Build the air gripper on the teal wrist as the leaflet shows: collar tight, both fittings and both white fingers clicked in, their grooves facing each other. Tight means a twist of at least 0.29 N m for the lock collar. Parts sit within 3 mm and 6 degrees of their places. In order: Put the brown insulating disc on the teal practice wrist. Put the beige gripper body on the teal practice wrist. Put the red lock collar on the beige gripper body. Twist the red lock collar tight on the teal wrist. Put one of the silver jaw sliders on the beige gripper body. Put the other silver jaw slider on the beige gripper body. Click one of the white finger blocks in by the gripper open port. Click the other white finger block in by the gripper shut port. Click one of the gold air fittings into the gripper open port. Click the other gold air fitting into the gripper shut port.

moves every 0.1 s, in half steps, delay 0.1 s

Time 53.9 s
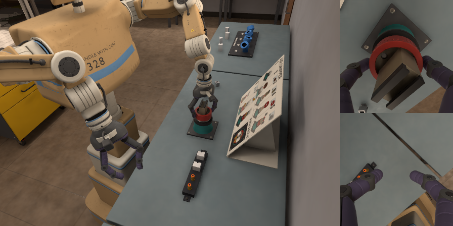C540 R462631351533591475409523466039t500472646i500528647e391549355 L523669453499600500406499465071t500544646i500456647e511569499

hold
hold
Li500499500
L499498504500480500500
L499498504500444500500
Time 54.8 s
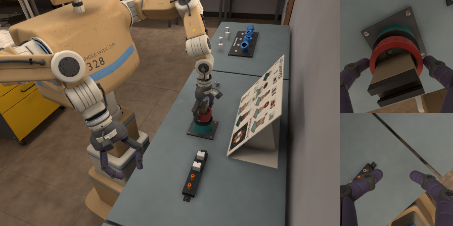C540 R462631351532591475409523466039t500472646i500528647e391549355 L524669453499600500440500420078t500548646i500453647e513573500

L499498504500376500500
L499498504500378500500
L499498504500378500500e499512499
L497498503500378500500e497500494
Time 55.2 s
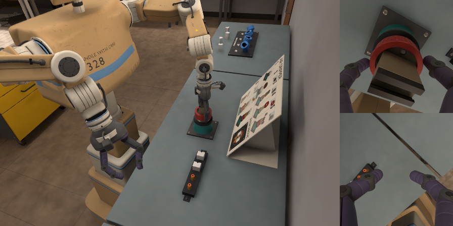C540 R462631351533591475409523466039t500472646i500528647e391549355 L524669453500600500525500403078t500548646i500453647e514578502

L497498503500376500500
L499498504501376501500e494504494
L499496504501376501500e496500493
L497498503500374500500e497498494
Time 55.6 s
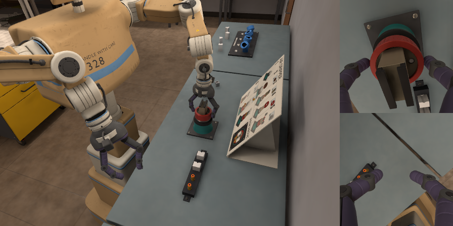C540 R462631351533591475409523466039t500472646i500528647e391549355 L523669453500600500591500458078t500548646i500453647e514579502

L497498503500376500500e499500496
L500498503500378500500e497502494
L499498504501376501500e496500493
L499496504500376500500e499498496
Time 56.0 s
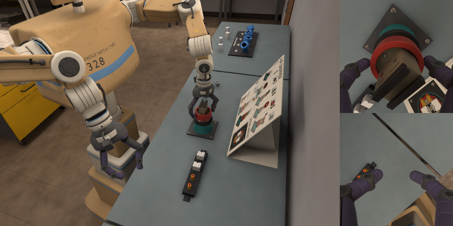C540 R462631351532591475409523466039t500472646i500528647e391549355 L523669453500600500584500554078t500548646i500453647e514578502

L499496504500374500500
L499498504500376500500e497504497
L499498504500376500500e497496494
L497496503500376500500
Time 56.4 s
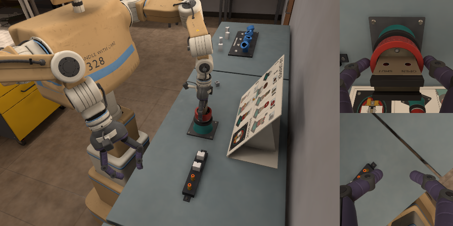C540 R462631351532591475409523466039t500472646i500528647e391550355 L524669453500600500510500599078t500548646i500453647e514578502

L497496503500382500500e497500494
L499500504500394500500
L500498503500424500500e497504494
L499498504499462501500
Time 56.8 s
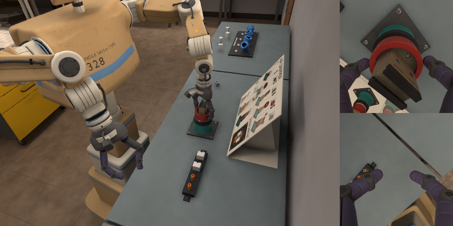C540 R462631351532591475409523466039t500472646i500528647e391549355 L523669453500600500435500576078t500548646i500453647e514579502

hold
L499498504500500500500
hold
hold
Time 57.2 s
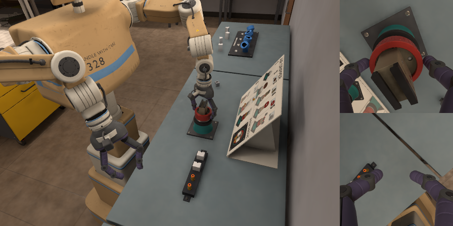C540 R462631351533591475409523466039t500472646i500528647e391549355 L524669453500600500429500570078t500548646i500453647e514579502

Lt500495500i500505500
hold
Li500505500
Lt500497500i500505500
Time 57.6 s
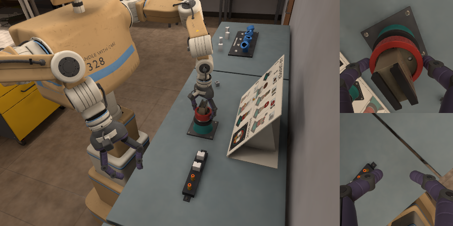C540 R462631351532591475409523466039t500472646i500528647e391549355 L524669453500600500429500570070t500543646i500457647e514579502

Lt500487498i500520497
Lt500476496i500535492
L497496503500520500500t500475495i500537490
L497496503500556500500t500481497i500530494
L499496504500588500500t500486498i500522496
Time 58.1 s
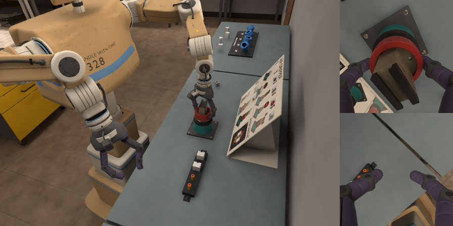C540 R462631351532591475409523466039t500472646i500528647e391549355 L523669453500600500436499577066t500541646i500459646e514579502

L499496504497610500500t500490499i500516498e494474494
L497496503499622501500t500493500i500512499
L497496503500624500500t500494500i500510499
L497496503499624499500
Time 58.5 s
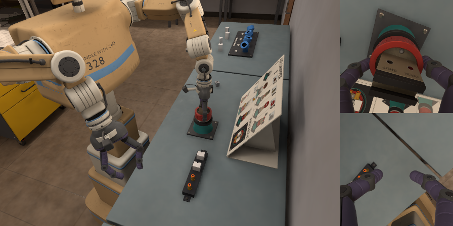C540 R462631351532591475409523466039t500472646i500528647e391549355 L523669453500600500522500598067t500543646i500459647e513573500

L499498504497624500500t500491499i500512499
L499498504500622500500t500489499i500515498e496494496
L499496504500622500500e496508493
L499496504500624500500t500490499e499510496
